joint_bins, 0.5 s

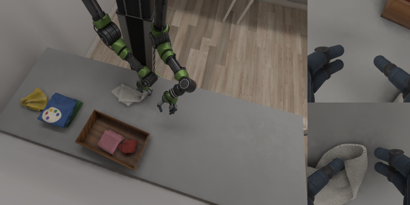R joints -65 22 48 -13 -100 -22, 284 176 815, 0 13 -99, 2 99 13, 43, tips 0 -31 146, 12 30 146, -12 30 147. L joints 42 -9 107 50 -100 58, 428 367 967, 42 0 -91, 17 -98 8, 42, tips 0 30 146, 12 -29 146, -12 -29 147. Torso joints 793. Base. Camera 698 362 1835, -33 -9 -94, -29 96 1

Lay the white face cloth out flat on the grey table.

134 99 188 130 113 117 90 128 128 128 128 128 128 128 128 128 128 128 128 128 128 128 85 128 128 128 128 128 128 128 128 128 128 128 128 128
